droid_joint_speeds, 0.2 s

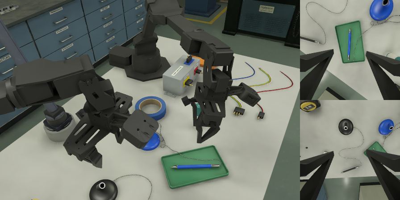R joints 52 18 69 2 91 53, 333 -105 1025, -1 4 -100, 1 100 4, 66. L joints 39 37 53 12 86 68, 454 94 956, -7 -21 -98, -49 86 -14, 66. Camera 587 -324 1428, -42 64 -64, 86 51 -6

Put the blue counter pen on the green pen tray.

done
